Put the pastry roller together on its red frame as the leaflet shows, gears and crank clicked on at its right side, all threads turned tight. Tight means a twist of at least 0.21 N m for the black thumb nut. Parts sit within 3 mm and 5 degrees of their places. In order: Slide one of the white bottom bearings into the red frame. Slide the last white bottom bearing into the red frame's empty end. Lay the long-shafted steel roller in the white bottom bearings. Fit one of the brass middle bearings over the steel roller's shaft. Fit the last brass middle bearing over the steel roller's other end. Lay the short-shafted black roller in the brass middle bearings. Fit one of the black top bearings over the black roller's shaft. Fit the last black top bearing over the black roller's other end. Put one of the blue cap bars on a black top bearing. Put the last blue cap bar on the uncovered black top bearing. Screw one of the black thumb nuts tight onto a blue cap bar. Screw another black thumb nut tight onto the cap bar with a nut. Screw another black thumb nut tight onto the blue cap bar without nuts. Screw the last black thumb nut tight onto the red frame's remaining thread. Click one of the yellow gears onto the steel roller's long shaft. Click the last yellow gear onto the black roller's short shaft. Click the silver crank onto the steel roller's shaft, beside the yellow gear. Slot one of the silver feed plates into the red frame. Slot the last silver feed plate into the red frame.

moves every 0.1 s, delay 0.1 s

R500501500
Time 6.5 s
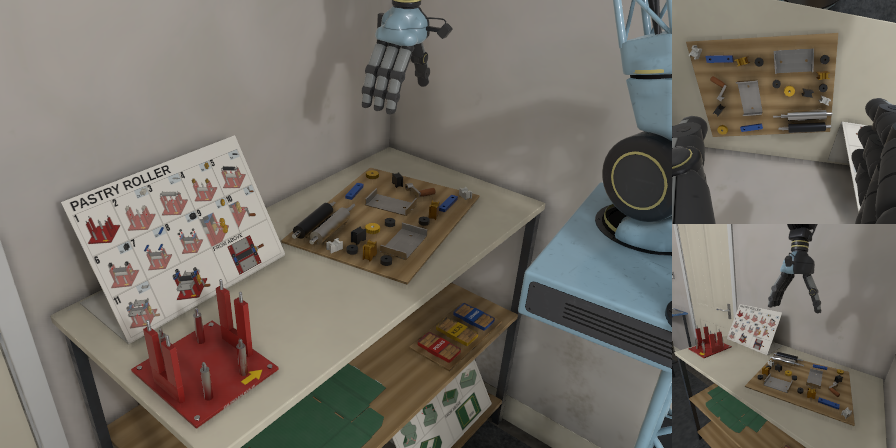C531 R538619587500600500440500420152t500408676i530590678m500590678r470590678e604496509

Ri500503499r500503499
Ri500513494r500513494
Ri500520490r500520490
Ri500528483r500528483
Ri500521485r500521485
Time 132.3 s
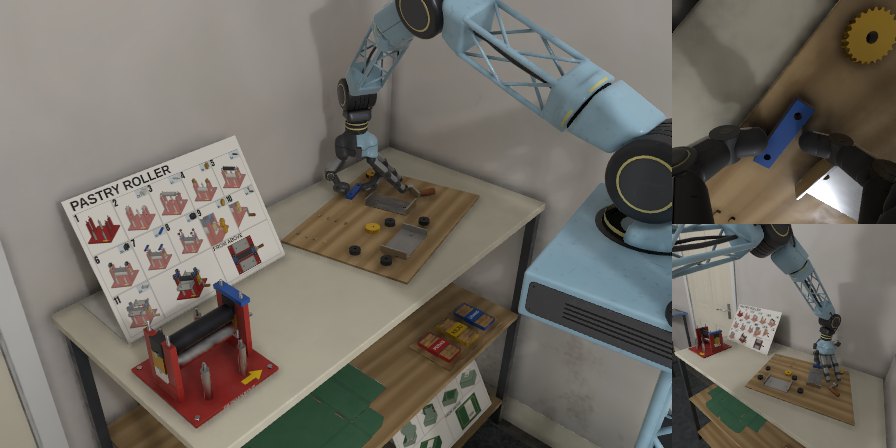C531 R515710640499600500600500509027t500473658i530625657m500524660r470625657e548567557

Rt500503500m500495500
R500502500t500504500m500495500
R500502500t500502498i500498502m500494497r500499501
R500503500t500507496i500493506m500487493r500496504
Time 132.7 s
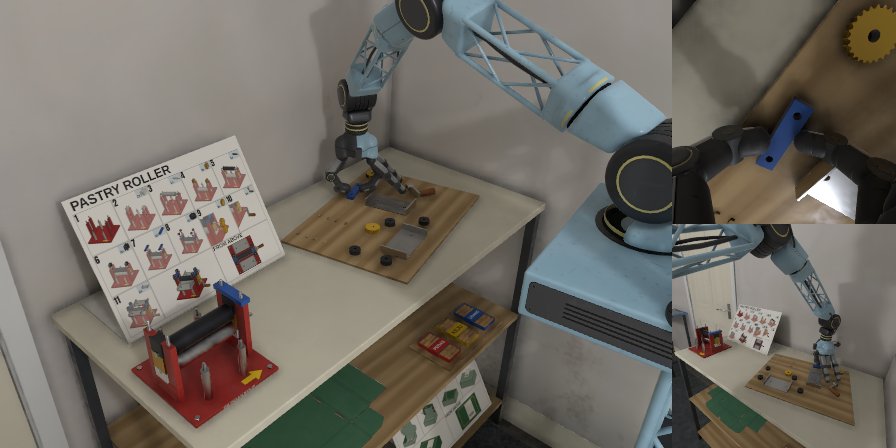C531 R515710640499600500600500509021t500475659i530625657m500519661r470625657e548567557

R500504500t500511493i500493506m500481488r500492507
R500502500i500492506r500491507
R500501500t500513494i500492506m500482491r500492507
Ri500492506r500492506
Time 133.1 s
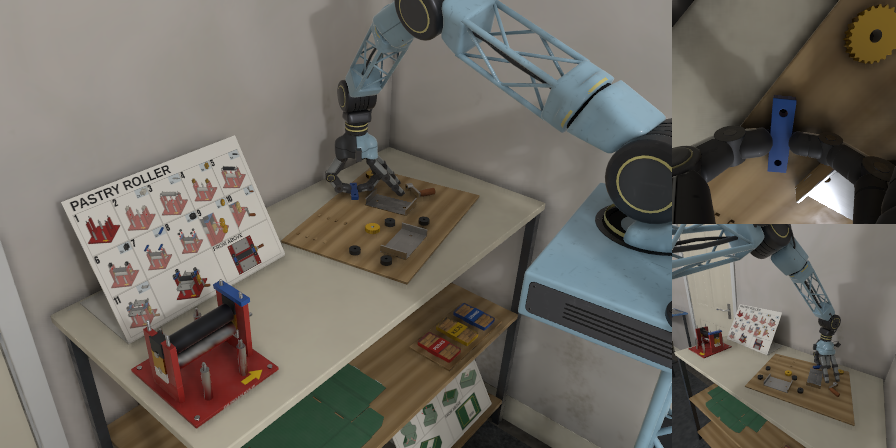C531 R515711640500600500600500509014t500477656i530619662m500514658r470619662e548568557

Ri500492506r500492506
R499496500t500513494i500492505m500482490r500492506
R499487500i500492505r500492505
R499480500t500514493i500492505m500481489
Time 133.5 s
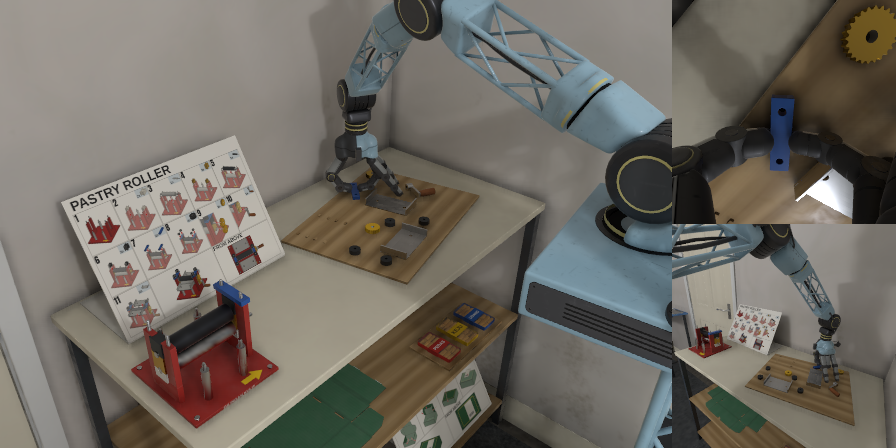C531 R515710640500600500600499509013t500478657i530612667m500514659r470613667e547567557

R501479500i500492505m500480489r500497502
R501487500t500513493i500492505r500494503
R500496500i500492504
Ri500495502r500497502
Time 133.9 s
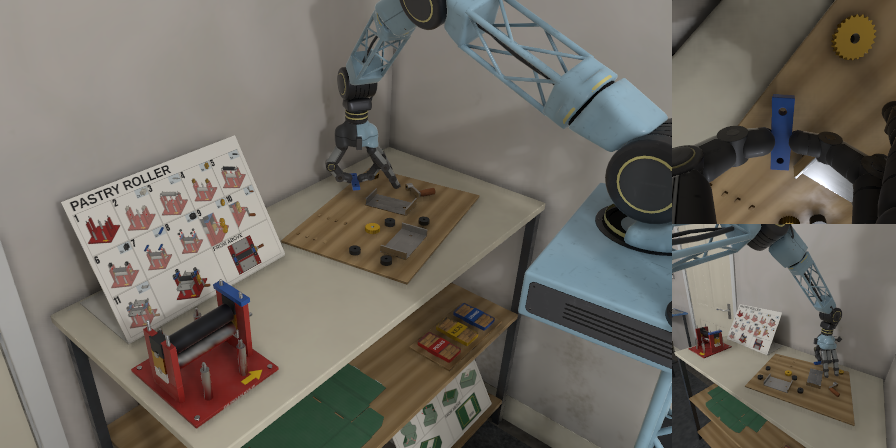C531 R515702640499600501600500509012t500479658i530602673m500515660r470606671e549562555

Ri500497501r500496502
R500500500i500497501
R498496495500499500500r500498501
R494490487500498500500r500498500
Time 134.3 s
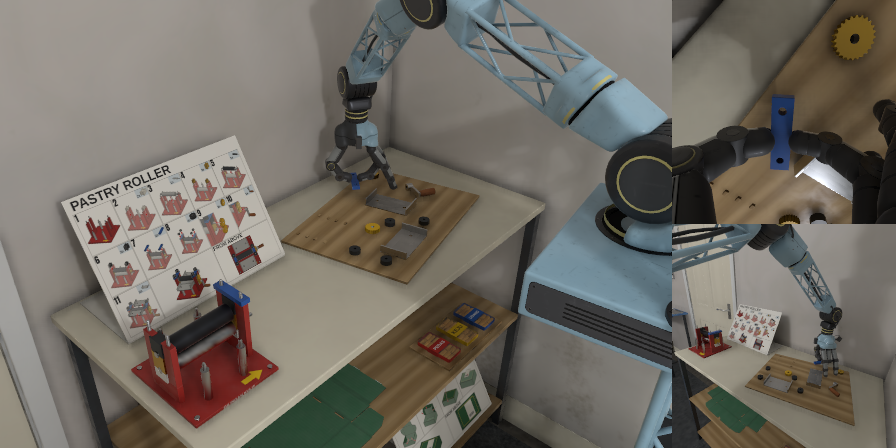C531 R514702639500600500600500509012t500479658i530596676m500515660r470599675e549562555

R488482474500497500500
R483477462500496500500
R478474453500495500500r500497501
R476476447500494500500
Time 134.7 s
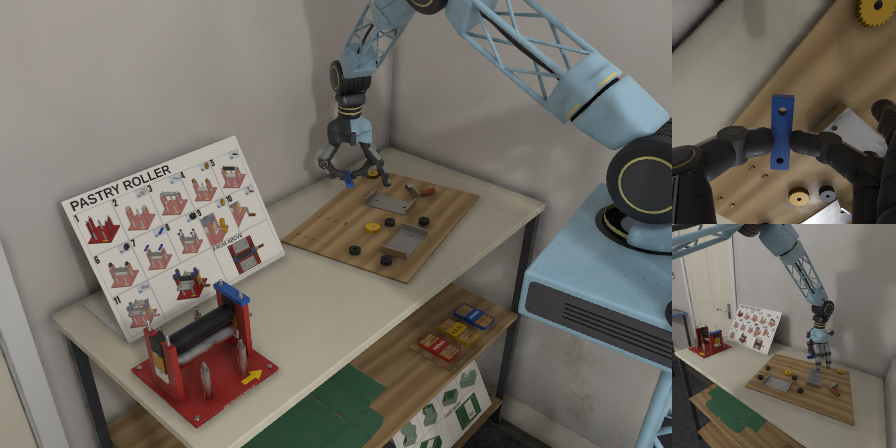C531 R509694627499600501599501514012t500479658i530595676m500514660r470597675e547554547

R474481443500493500500
R473486441500493500500
R472489441499493500500
R472491440499493500500
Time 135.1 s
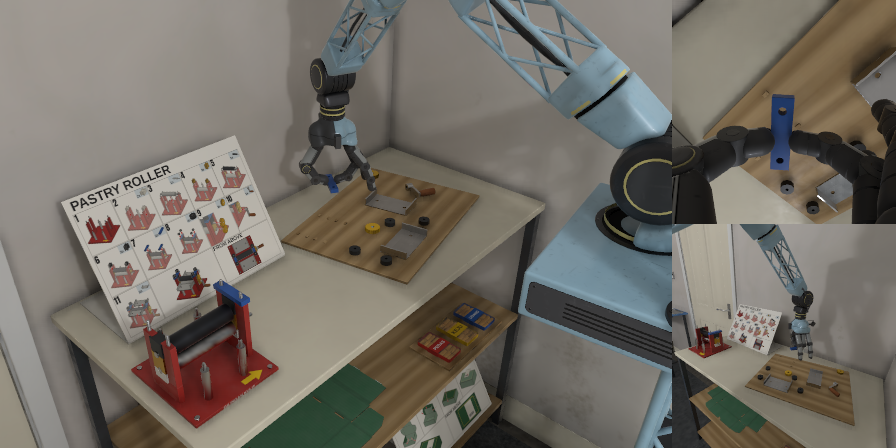C531 R497686604498600501597501524012t500479658i530595676m500514660r470595676e544541531

R473492441499493500500
R473492440500493500500
R473492440499493500500
R472492440499494501500
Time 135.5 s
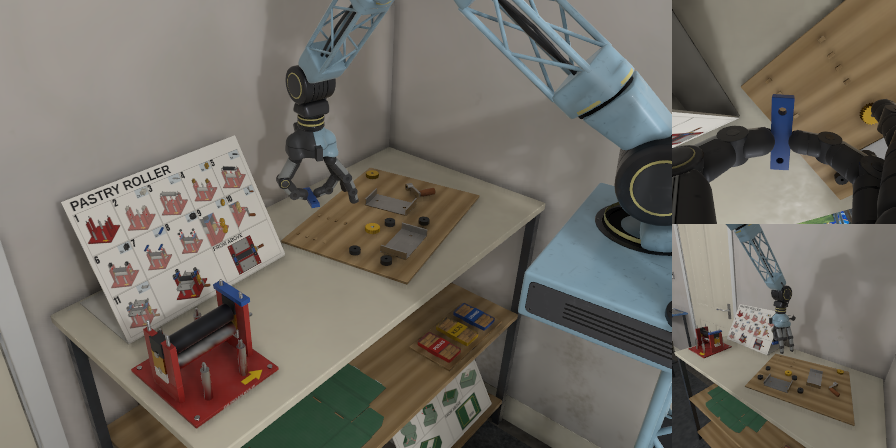C531 R486682579498600501594502534012t500479658i530595676m500514660r470595676e542535516

R472492442499494501500
R473491441500493500500
R473492440500493500500e499491469
R472492440499493500500
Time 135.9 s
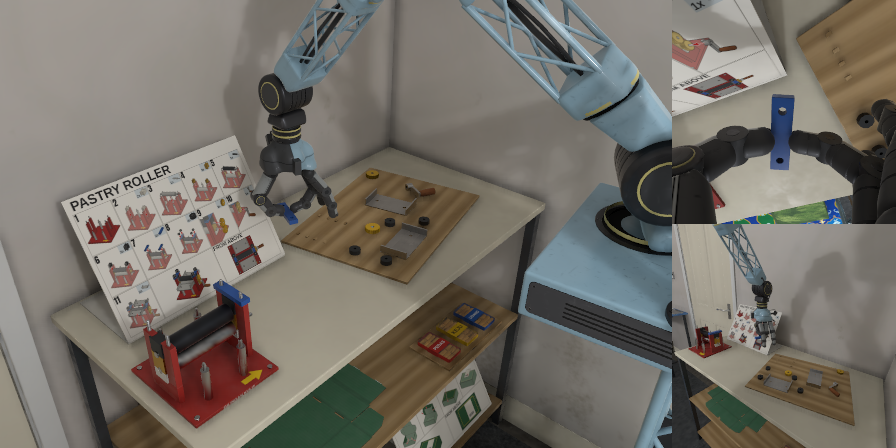C531 R474678554497600500591502542012t500479658i530595676m500514660r470595676e540530502

R473492442499493501500
R473492442499493501500
R473492440499493501500
R472492441499493500500
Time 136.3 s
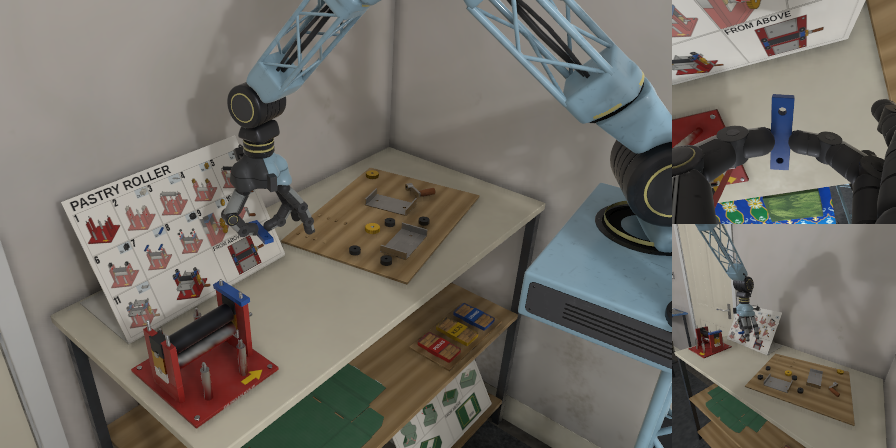C531 R462674529496600499586504551012t500479658i530595676m500514660r470595676e539528489

R473492441500494500500
R472492440500494501500
R473492440499493501500
R473492441499493501500
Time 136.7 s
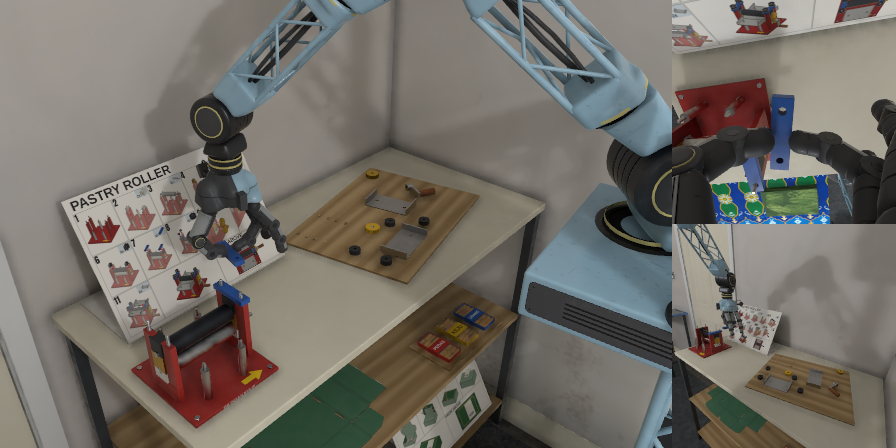C531 R449670503496600499581504559012t500479658i530595676m500514660r470595676e537529476

R473492442499493501500
R472492441500493501500
R473492442500493501500
R474493444499494500500
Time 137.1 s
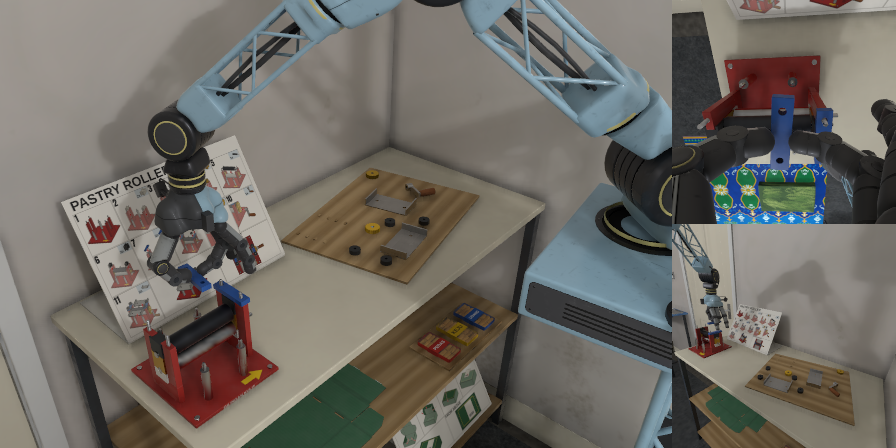C531 R438667479495600498574505567012t500479658i530595676m500514660r470595676e535532465

R478495453499495500500
R483499465499496501500
R489504475499497501500
R493509483500498501500
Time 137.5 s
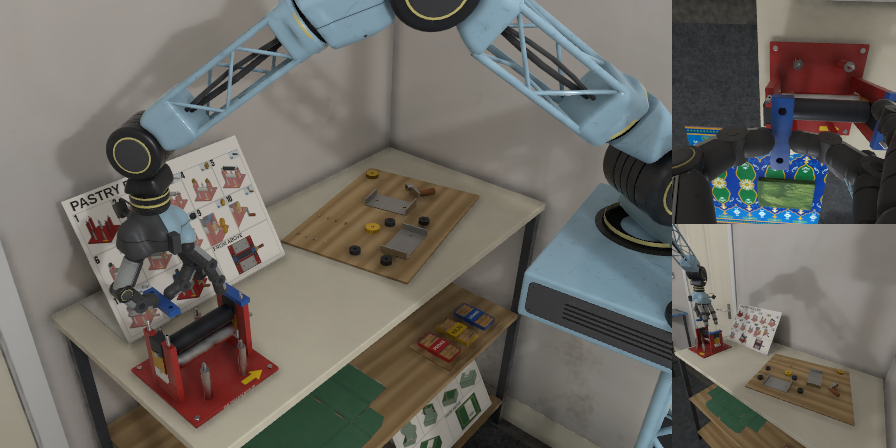C531 R429665461495600497569505572012t500479658i530595676m500514660r470595676e531537456

R495514490
R498516496500499501500
R500512500
hold
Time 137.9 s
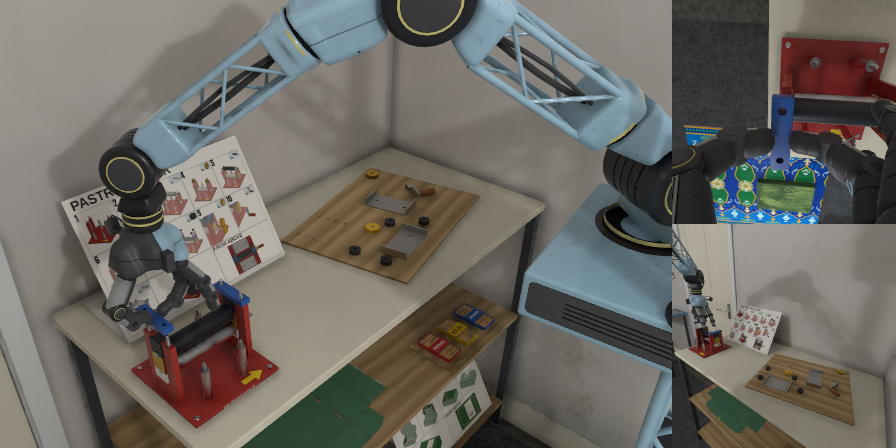C531 R427670457495600497568506573012t500479658i530595676m500514660r470595676e529541454

R500502500
hold
R500501501
R501501501
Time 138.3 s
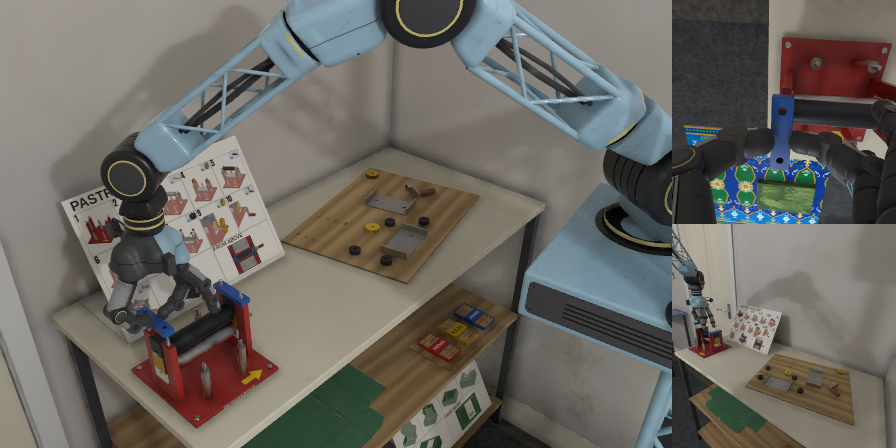C531 R427671457495600497568506573012t500479658i530595676m500514660r470595676e529541454

R501503501
R501506501500500499500
R500507501
R500508500
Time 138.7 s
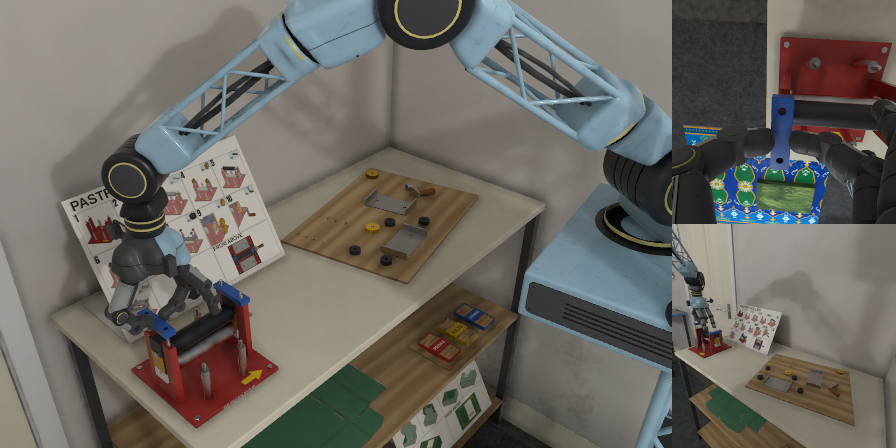C531 R427673457496600497568505573012t500479658i530595676m500514660r470595676e528542454

R500507500
R501506500
hold
hold
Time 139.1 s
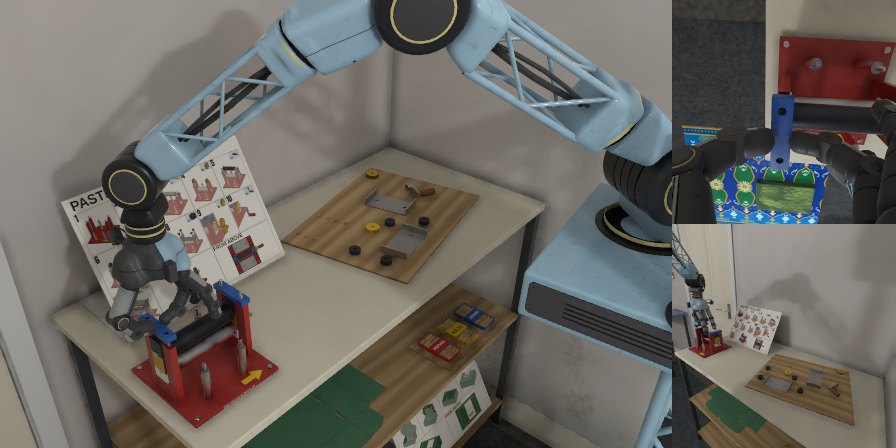C531 R427675457496600497568505573012t500479658i530595676m500514660r470595676e527543454

R500500500
hold
R500504500
R500508500t500512493m500482490
R500510500t500506497m500492496
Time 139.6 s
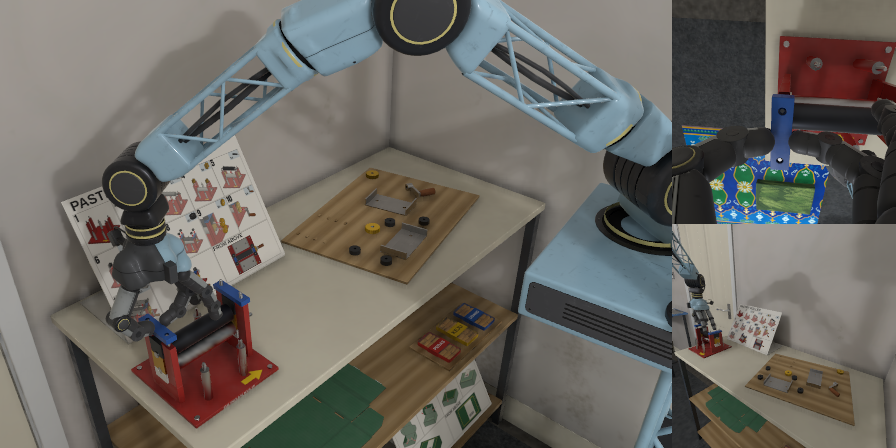C531 R427676457496600497568505573012t500479658i530595676m500514660r470595676e527544454

R500510501t500499500m500499500
R501507501m500501500
Rt500499500
Rt500499500m500502500
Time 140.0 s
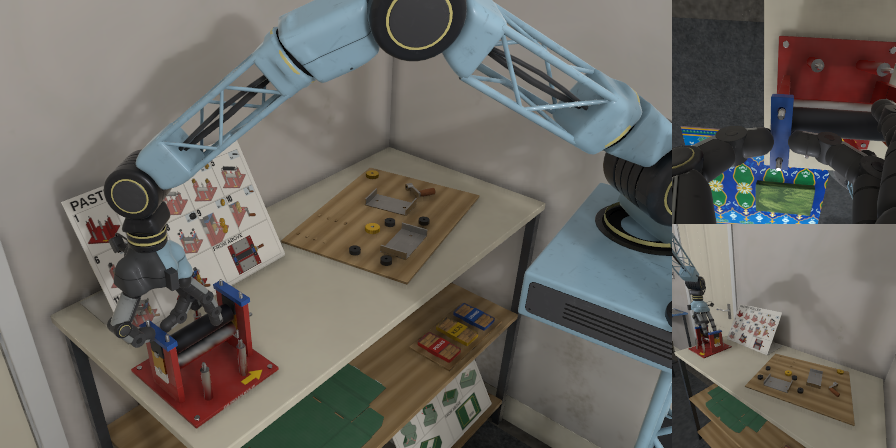C531 R427679457495600497568505573013t500478658i530595676m500514660r470595676e526545454

Rt500497500m500503500
R500501500t500493500i500505497m500508500r500506498
R500492500t500493500i500516492m500509500r500517491
R500480500t500497500i500517491m500506500r500520489
R500474500t500501500i500519488m500502500r500516490
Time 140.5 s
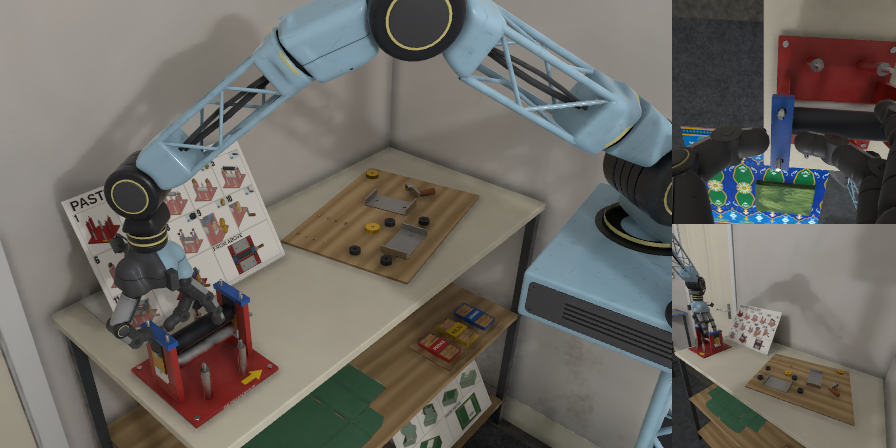C531 R427678457496600497568505573025t500473658i530601673m500522660r470601673e526545454

R500476500i500514489r500513490
R500485500i500511491r500509493
Ri500507494r500507494
hold
